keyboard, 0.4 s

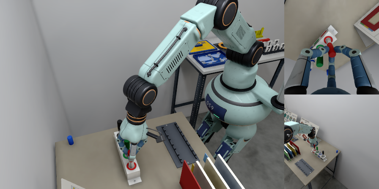R -38 634 459, -13 98 -12, -82 -17 -55, 15, tips 0 -16 145, 13 8 145, -13 8 144. Base. Camera 759, 0 63 77, 100 0 0

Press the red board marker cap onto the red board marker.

> f1 z19 thumb 0 -13 2 index 11 6 2 middle -11 5 2
